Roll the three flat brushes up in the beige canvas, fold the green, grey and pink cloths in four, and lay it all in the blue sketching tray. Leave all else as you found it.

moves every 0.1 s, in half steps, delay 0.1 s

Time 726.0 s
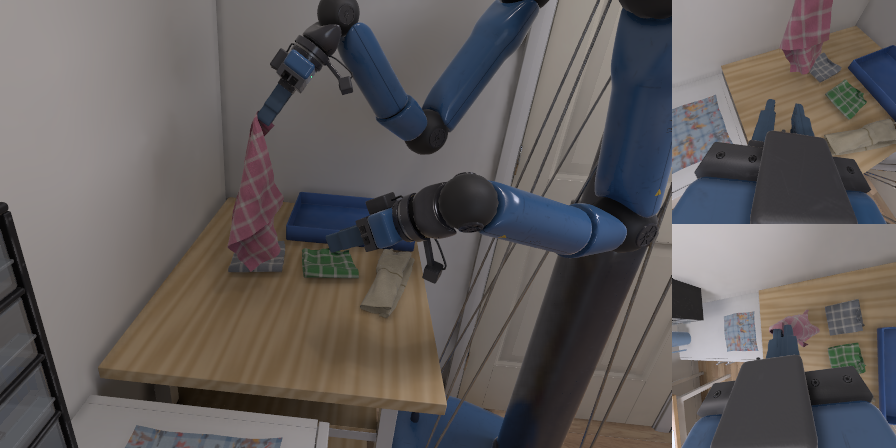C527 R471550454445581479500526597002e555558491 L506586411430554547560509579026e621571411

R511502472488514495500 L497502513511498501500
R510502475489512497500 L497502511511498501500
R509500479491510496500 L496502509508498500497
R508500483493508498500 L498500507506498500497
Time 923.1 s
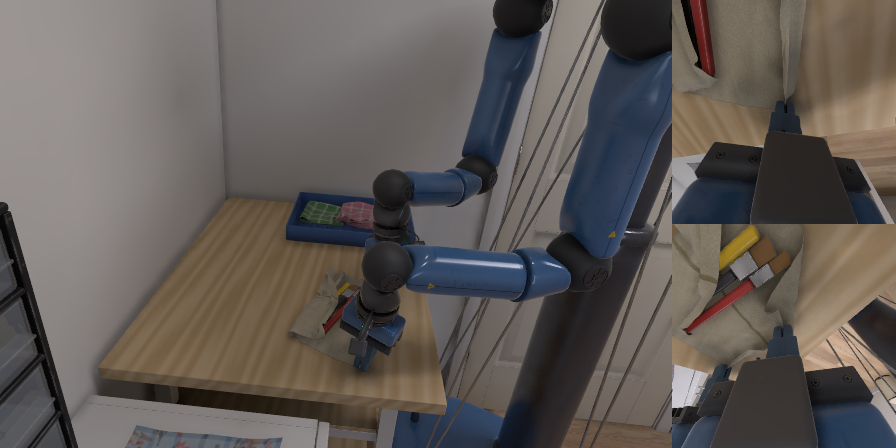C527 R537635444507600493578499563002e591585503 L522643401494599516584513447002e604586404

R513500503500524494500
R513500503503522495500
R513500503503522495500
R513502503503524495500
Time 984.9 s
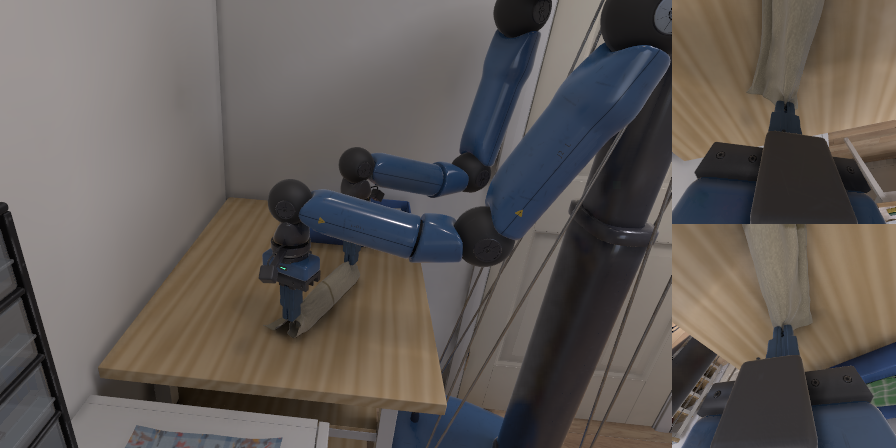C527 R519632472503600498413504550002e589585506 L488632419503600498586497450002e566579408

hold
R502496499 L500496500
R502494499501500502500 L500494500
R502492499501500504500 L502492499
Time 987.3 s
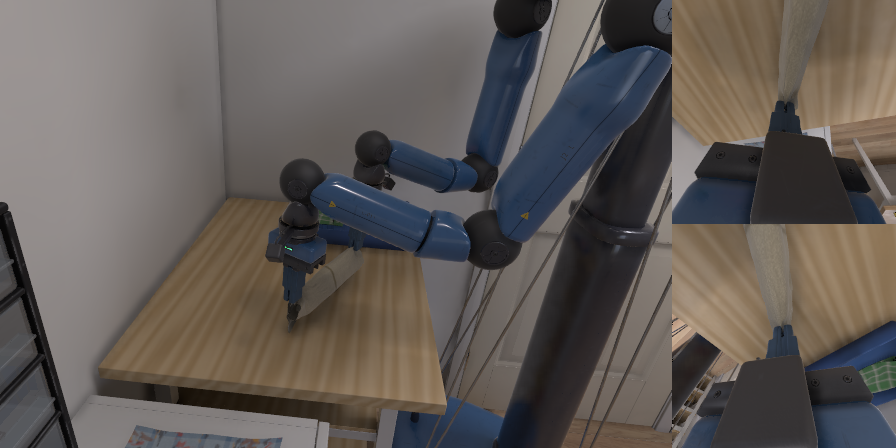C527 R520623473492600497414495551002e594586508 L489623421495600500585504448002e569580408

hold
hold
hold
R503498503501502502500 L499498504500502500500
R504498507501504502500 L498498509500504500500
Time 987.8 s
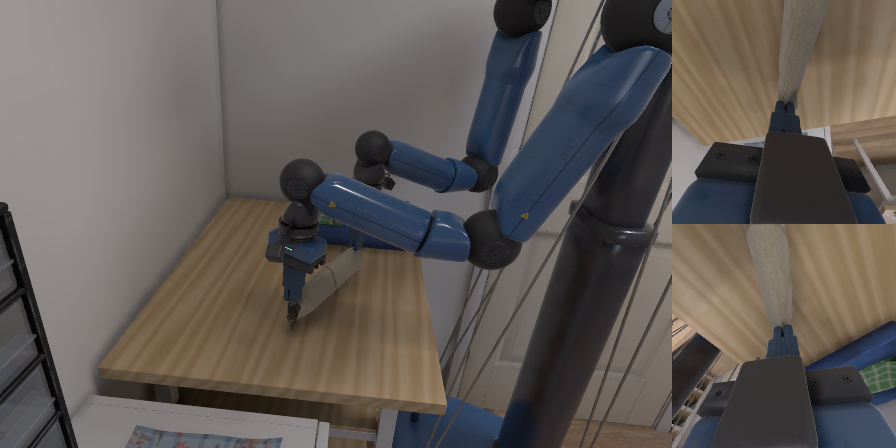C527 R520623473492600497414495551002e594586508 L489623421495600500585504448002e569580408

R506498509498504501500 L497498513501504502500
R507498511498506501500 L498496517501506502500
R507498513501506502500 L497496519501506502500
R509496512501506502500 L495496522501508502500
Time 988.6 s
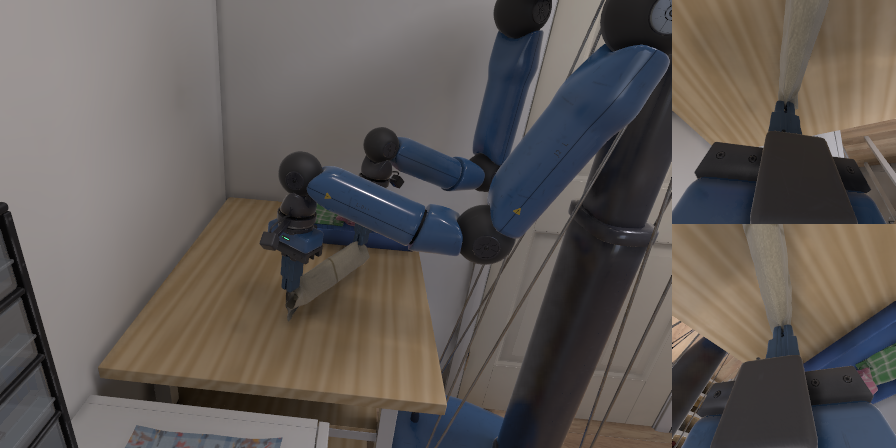C527 R524622478489599497420493560002e600586511 L487622429494600502580506440002e567579411

R512496513499510502500 L497498528501510502500
R512496513501510502500 L495498528501510502500
R512498513501510502500 L497496528501510502500
R511498512499510502500 L497496528501510502500
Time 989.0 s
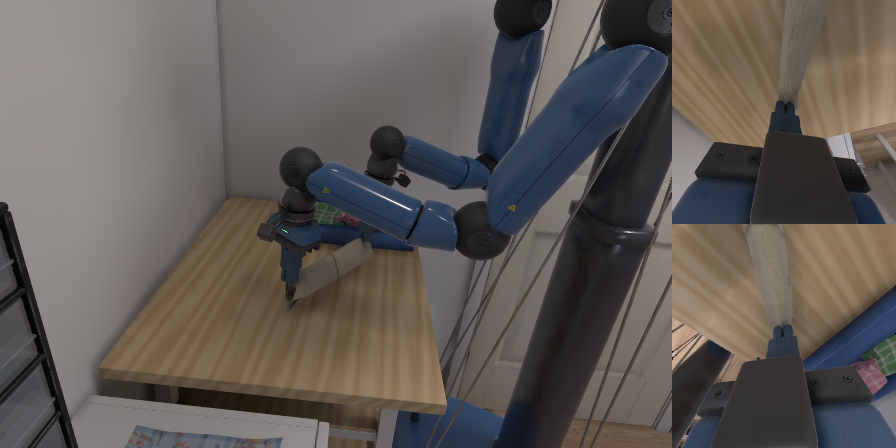C527 R526622481487599497425492566002e604586512 L486622436493600502575507434002e566579413

R511498512498510501500 L497498528501510502500
R511498512498510501500 L496498526501510502500
R511498512498510501500 L499498527501510502500
R513498511501510502500 L499498529501512502500
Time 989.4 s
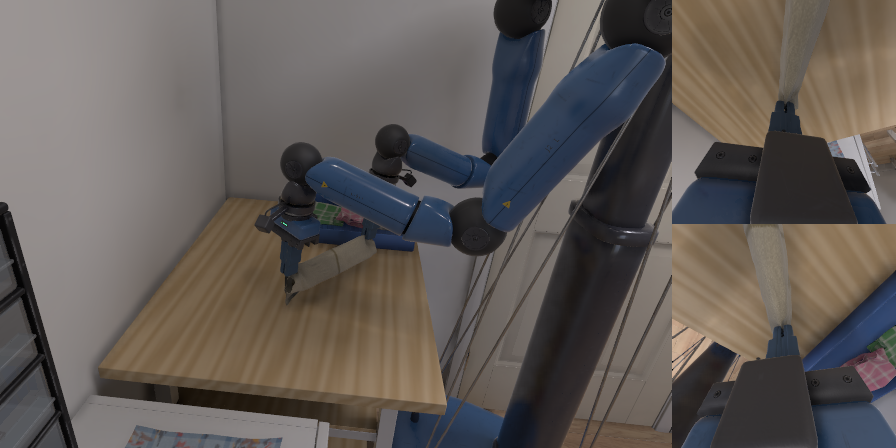C527 R529622484486599496431493572002e608586514 L485622442492600503569508428002e565578415

R513498509501512502500 L497498530501512502500
R513498509498512501500 L497496530501512502500
R515498510498512501500 L497498530501512502500
R515498510500514500500 L498498532501512502500
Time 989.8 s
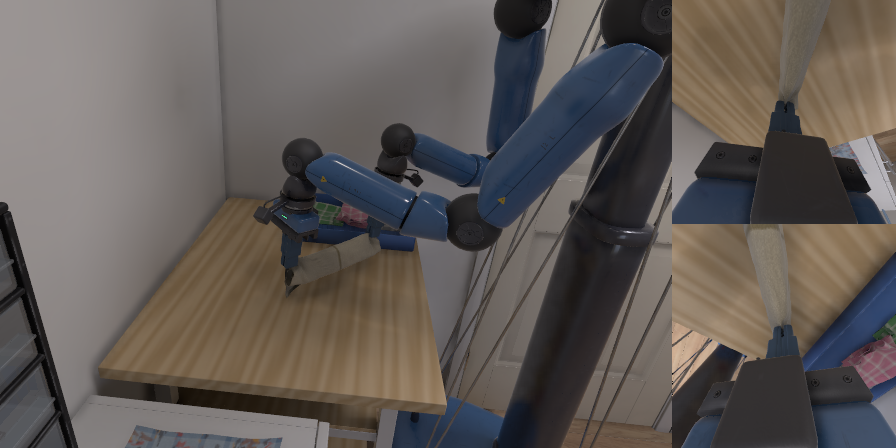C527 R531621486485599497437493577002e611585515 L484621448491599504562509422002e563577417

R513498509500514500500 L498498533501514502500
R515498509498512501500 L498498532501514502500
R515498509499514502500 L498498532501514502500
R513498509499514502500 L498498533501514502500
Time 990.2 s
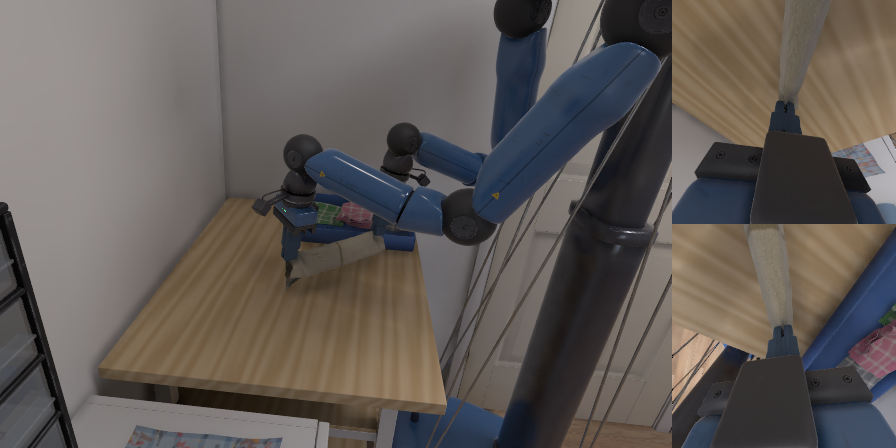C527 R534621488485599498445493583002e615585516 L484621455490599505554510416002e562576420

R513498509498514501500 L498498533500514500500
R513498509498514501500 L498498532501514502500
R512500507500512500500 L498498532501512502500
R512500507501512502500 L500500531501512502500
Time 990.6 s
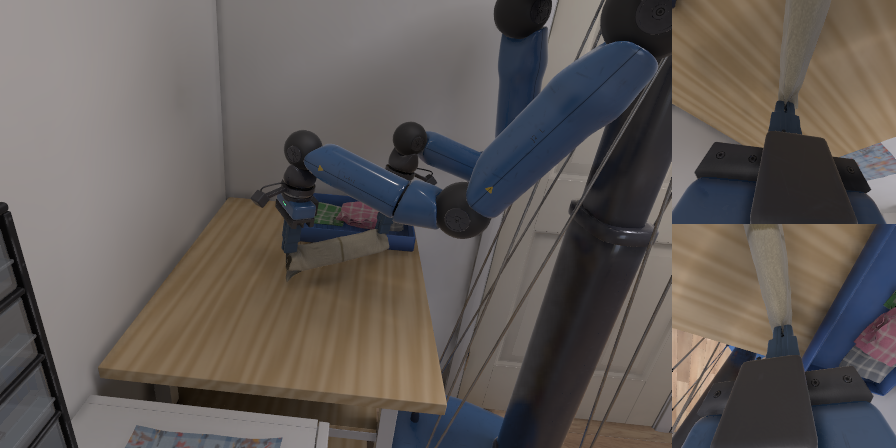C527 R537621490484599498455494589002e619584518 L483621462489599506545510411002e560574423

R512498507499514502500 L500498531501514502500
R512498507498514501500 L500498531501514502500
R512500507500512500500 L500498531502512501500
R510500506500512500500 L502500531501512502500
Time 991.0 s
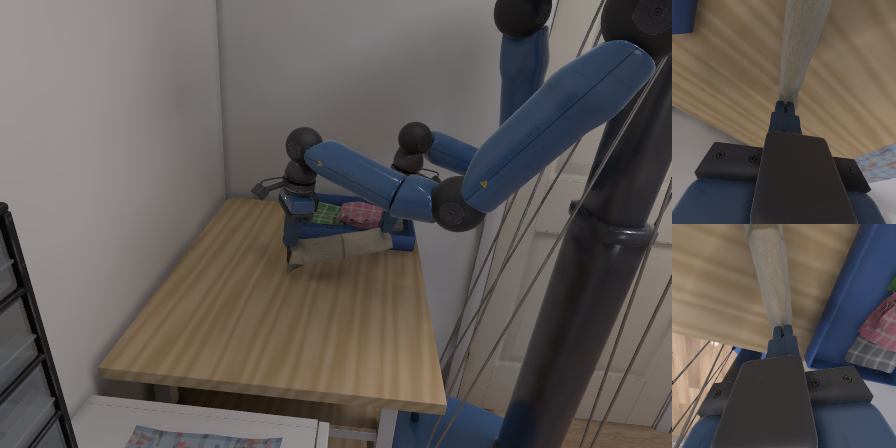C527 R540621492483598500464494593002e622583519 L483621470489599508535511407002e559573426

R510498506498512501500 L502500531501512502500
R510498506498512501500 L502498531501514502500
R512500505498514501500 L504498530501514502500
R511500503498514501500 L504500532501512502500
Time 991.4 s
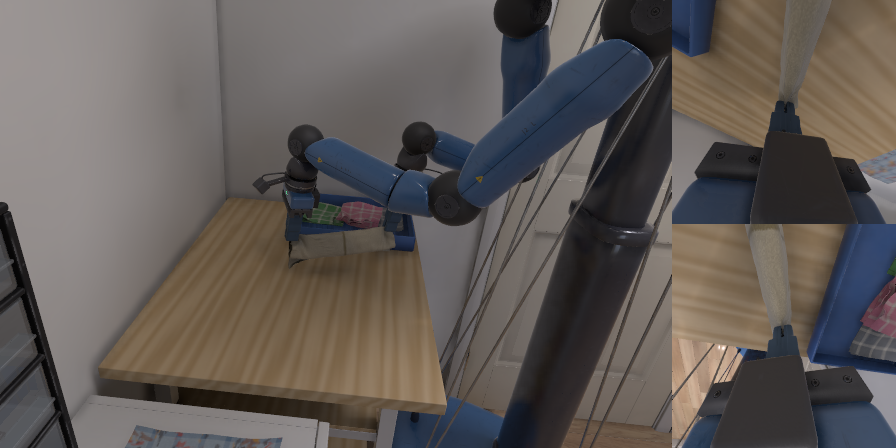C527 R542621493482598500473495596002e625582520 L483621476488599509526512404002e558571429

R509500504499512502500 L506500531501512502500
R509500504501512502500 L504498530501514504500
R510498506500514500500 L504498530501514504500
R507498504498514501500 L506500531501512502500
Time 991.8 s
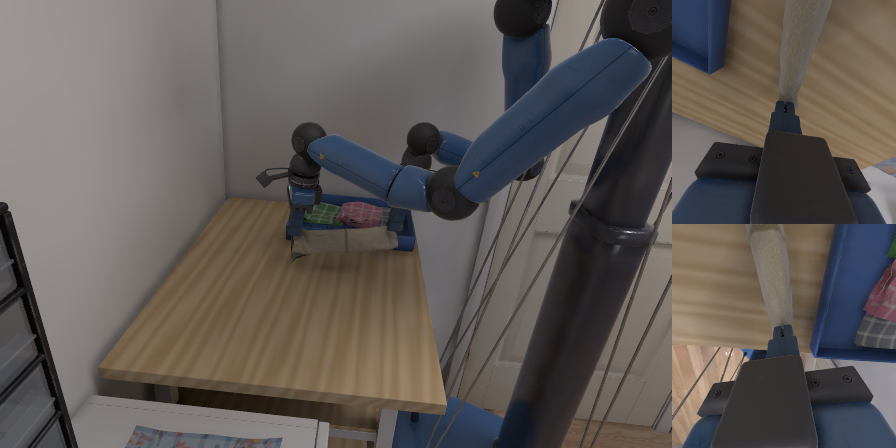C527 R544621494481598501482495598002e627581521 L484621483487599511516513402002e558570432

R507500504498512501500 L506500530501512502500
R509500504500510500500 L505498528501512502500
R508500506500510500500 L505498528501512502500
R508500506498510501500 L503498528501510502500
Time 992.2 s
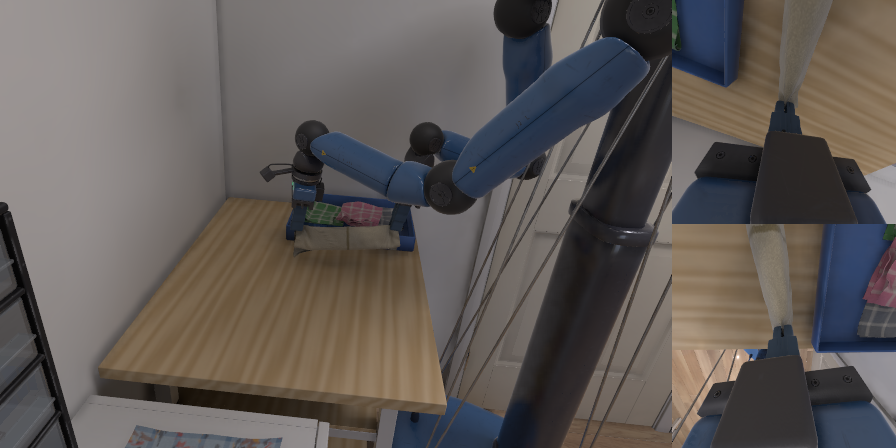C527 R546621495482598502491496600002e629581522 L485621490487598512507513401002e557569435

R505498505498510501500 L505500526501510502500
R503498505500510500500 L505500526500510500500
R504500507500510500500 L505500526502508499500
R504502509500508500500 L503500526502508501500
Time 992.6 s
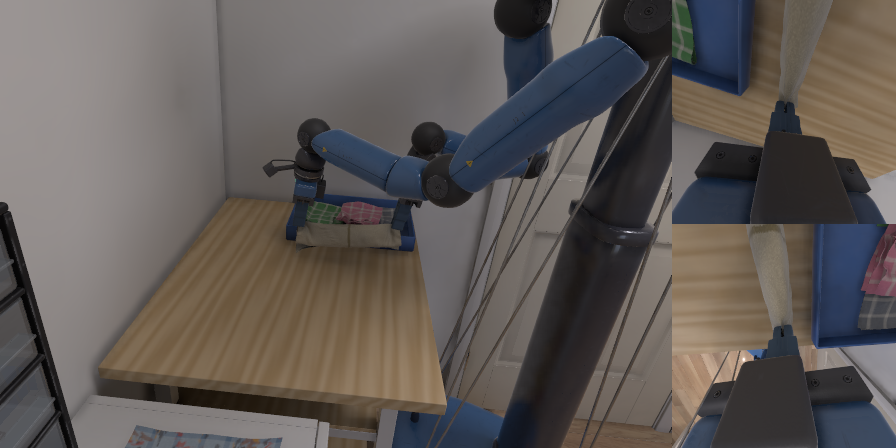C527 R547621496482598503499497600002e630580522 L486621496487598513499513401002e556567438

R504502509500508500500 L505502528501508502500
R504502509501508502500 L505502528501508502500
R505502511501506502500 L505502526501506502500
R503502510498506501500 L504502522501506502500
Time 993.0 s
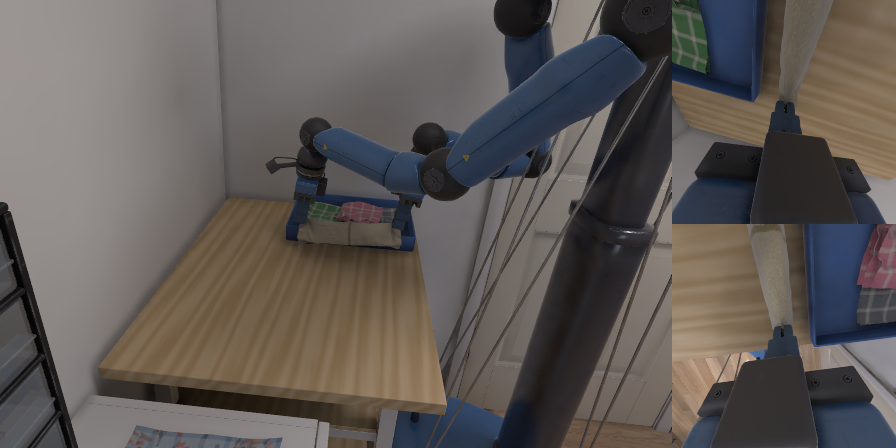C527 R548621498481598504505497600002e632579522 L487622502487598515494514401002e556565441

R502500508 L504502514
R501500504500504500500 L503500510502502499500
R501500502 L501498504502502499500
hold
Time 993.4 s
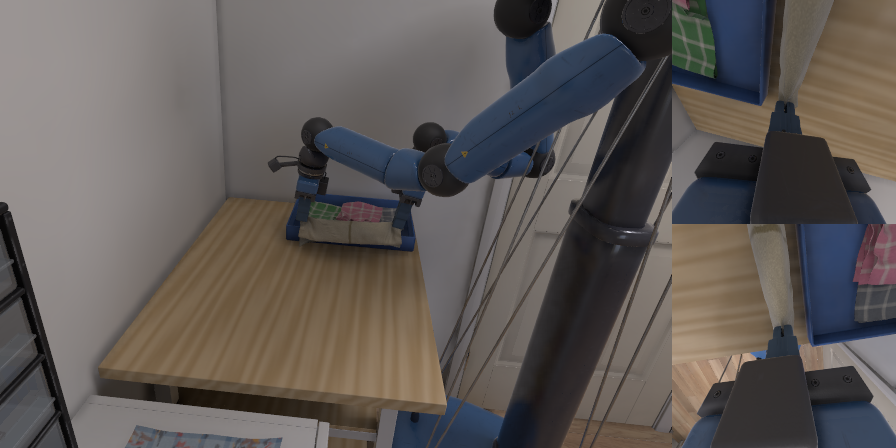C527 R548622500481598504508497600002e634579522 L488622505487598516491514401002e555564443

L500500500
hold
hold
hold
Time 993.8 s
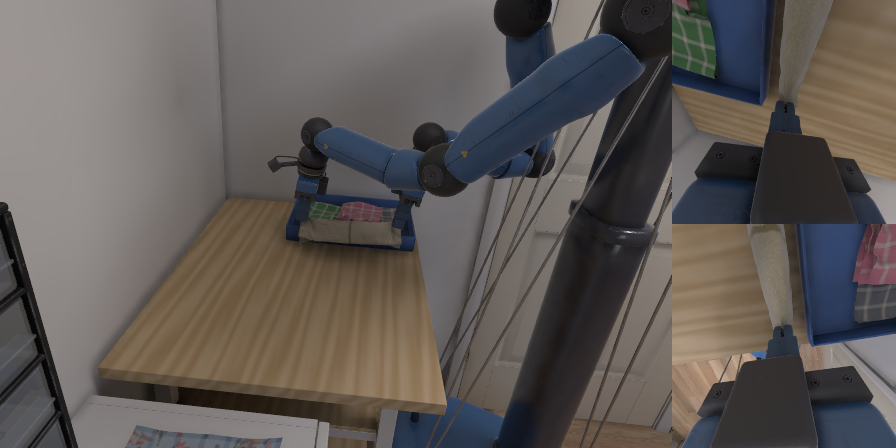C527 R548622500481598504508497600002e634579522 L488622505487598516491515402002e555564443

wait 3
L500498500
hold
R500498500e496518499 Le500514500
Re491532498 L500498500e500528500
Re489538499 Le499532502
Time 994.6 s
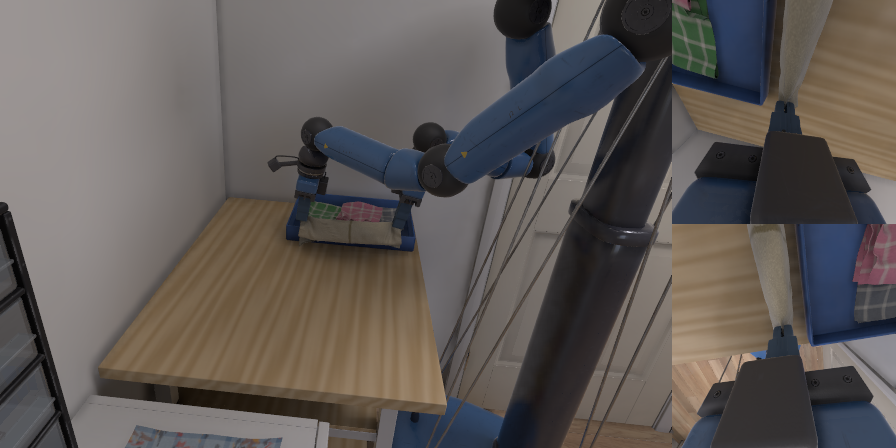C527 R548622500481598504508497600002e634580522 L488622505487598516491515402002e555565443

Re489538497 Le499530502
Re487538497 Le499530502
R502500499e487536497 Le499528502
Re489530497 L500500500e499522502
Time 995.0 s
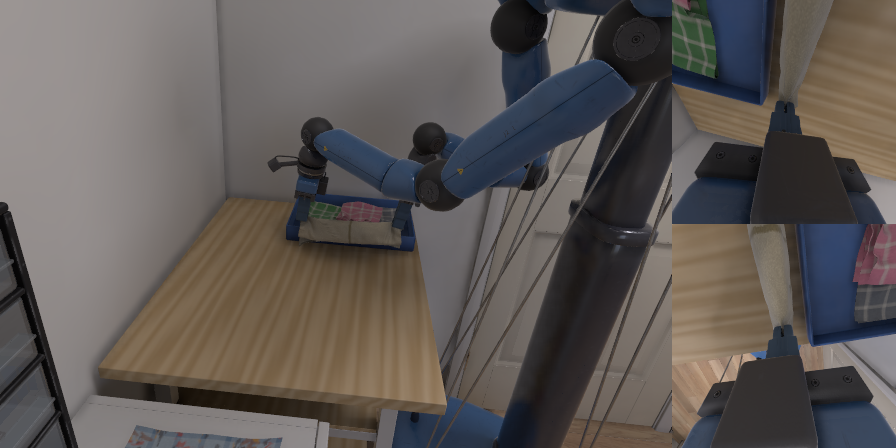C527 R548622500481598504508497600002e631589521 L488622505487598516491515402002e555572443

R500500500 Le499514502
hold
hold
hold
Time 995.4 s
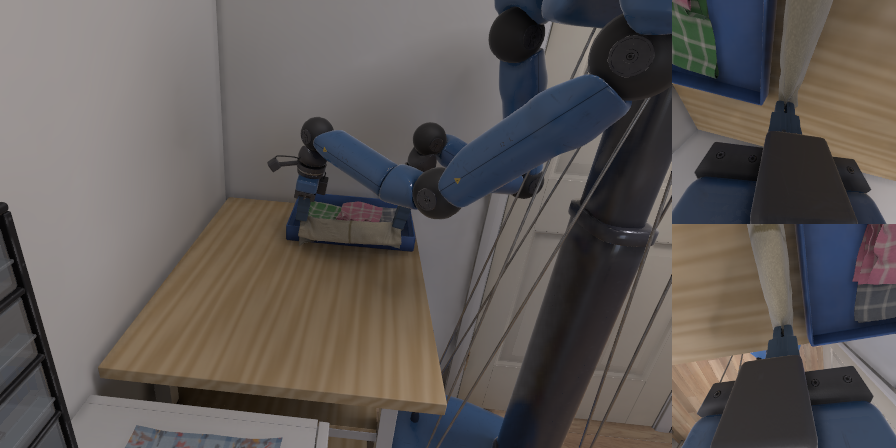C527 R548622500481598504508497600002e630593520 L487622505487598516491515402002e555575443

hold
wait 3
R501500502 L503500503
R502500506 L502500508
R503502512 L503500510
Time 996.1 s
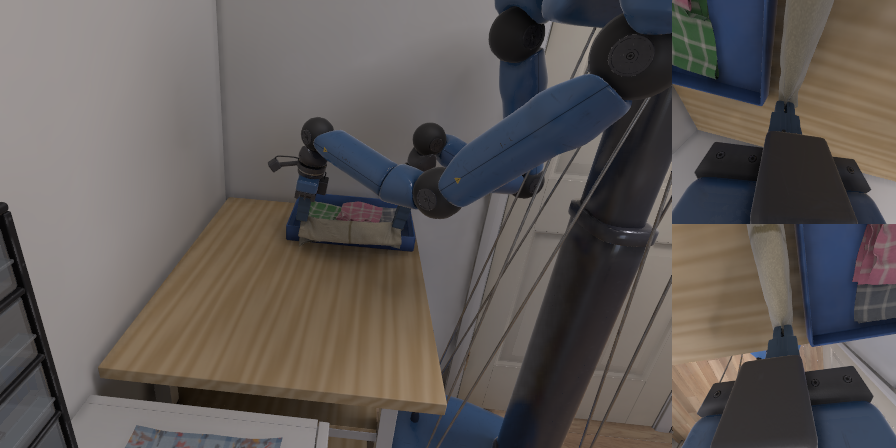C527 R548622500481598504508497600002e630593520 L488622505487598516491515402002e555575443

R504502514 L503502512
R504502514 L502502516
R504502515 L502502516
R504502515 L504502515
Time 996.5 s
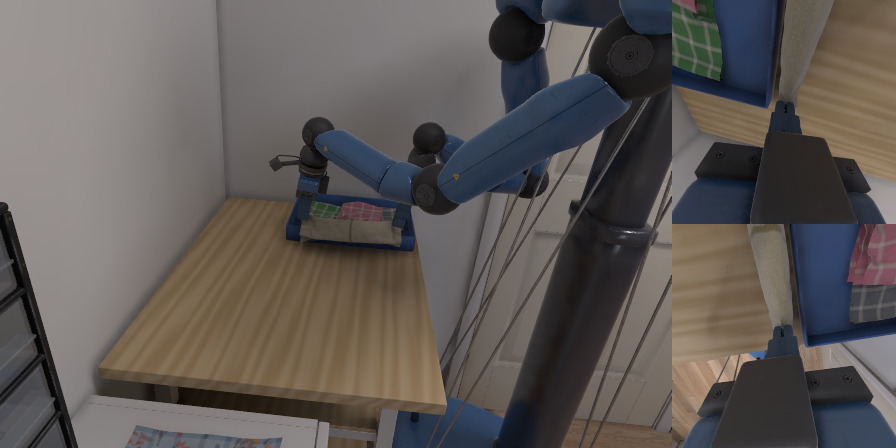C527 R549622503481598504508498600002e632592519 L488623508487598516491515401002e554574445

R502504514 L504502514
R502504514 L502502514501500502500
R502504514 L501504512
R501504512499500498500 L501504512
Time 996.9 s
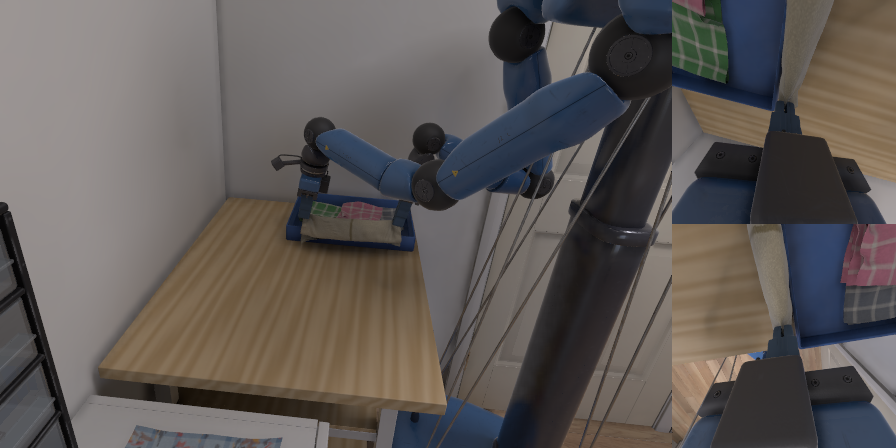C527 R549623507481598504508498600002e635591517 L489623512486598516491515402002e554573447

R501506512 L501506512
R501506512 L501506512502500501500
R503506510501500498500 L501506510
R503506510 L503506510
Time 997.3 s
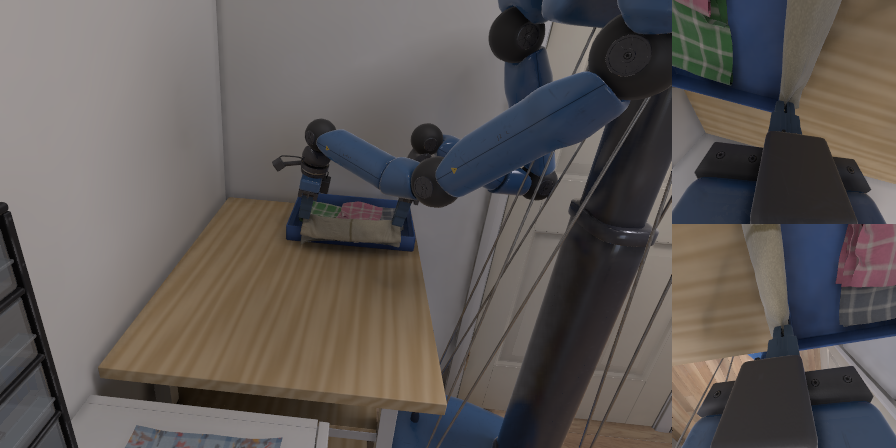C527 R549625509482598504508498600002e635591514 L489625514486598517491515402002e554572448

R501506510499500498500 L501506512501500502500
R501508512 L503508512
R503508512 L503508510502500501500
R503508510 L501506510
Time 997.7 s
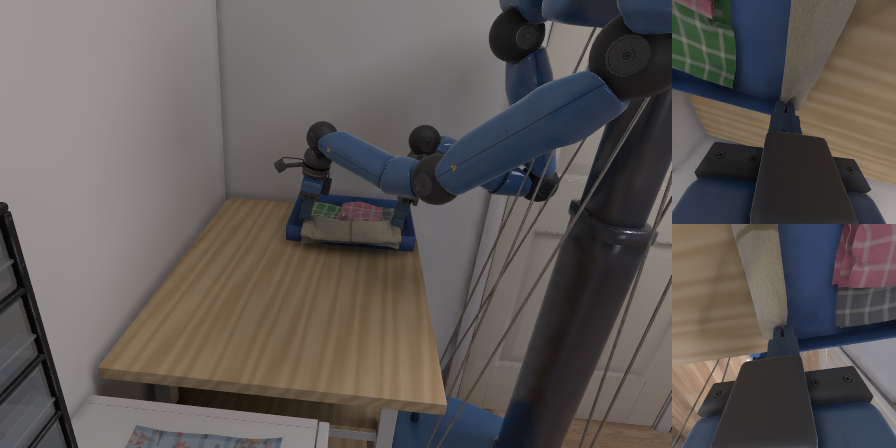C527 R550626512484599504508498600002e635591512 L489627517485597517491516402002e554571450

R503508510499500498500 L503508510
R503508510 L503508510501500502500
R501510512499502498500 L501510510
R501510512 L501510512502500501500
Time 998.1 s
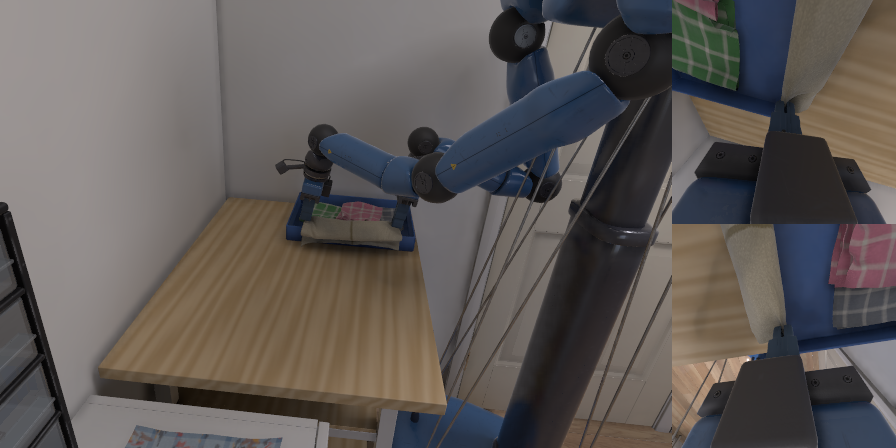C527 R550628514485599503508498600002e636591510 L490628519484597518491517402002e554570450

R501508512499500498500 L501508512
R503508512 L501508512502502501500
R501508510 L501508510
R502506506 L502506506502500501500
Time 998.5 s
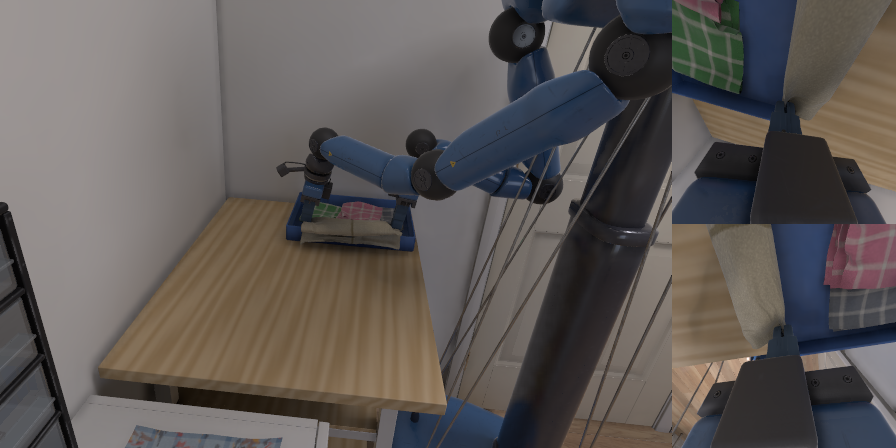C527 R550630516486599503508498600002e636591508 L490631521483597520490518402002e554569452

R501502502
hold
L500498500
hold
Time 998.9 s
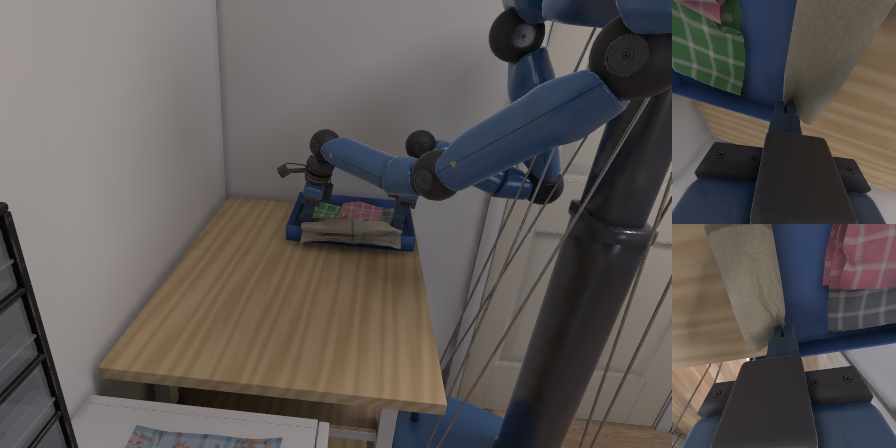C527 R550631517486599503508498600002e636591507 L490631522482596520490519402002e555569452

hold
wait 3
R501502502 L501502502
R502504506499500498500 L502504506
R502504508 L502506508
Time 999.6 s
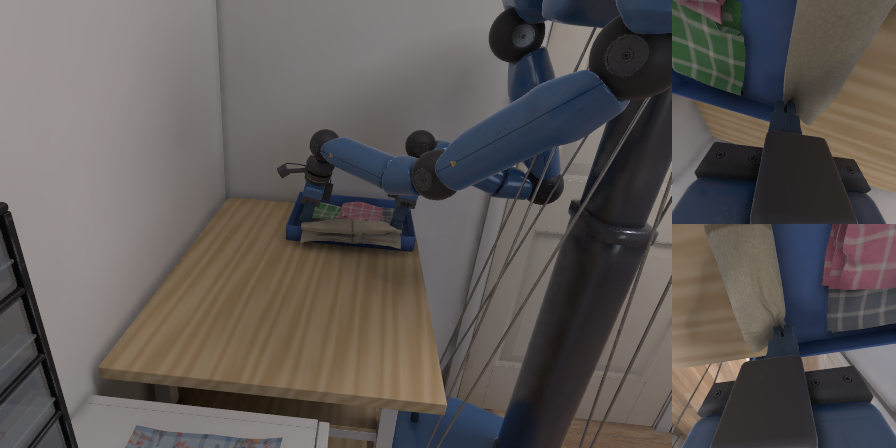C527 R550631517486599503508498600002e636591507 L490631522482596520490519402002e555569452

R501506510 L501506510501500502500
R501508512501500498500 L501506510
R503508512 L501506512502500501500
R503508510 L503508512502500501500
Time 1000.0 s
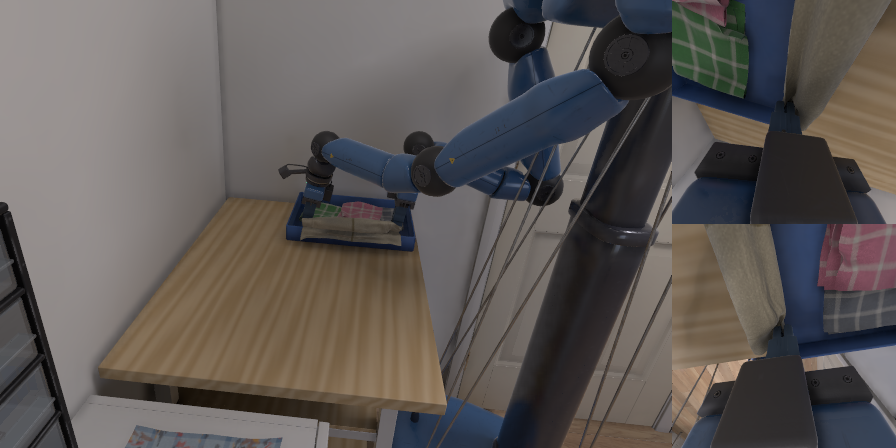C527 R550633520488599503508498600002e635591506 L490633524482596521490519402002e554568453

R503506510 L503508510502500501500
R501506510499500498500 L501506510502500501500
R501506510 L503506510
R501506510 L503506510502500501500
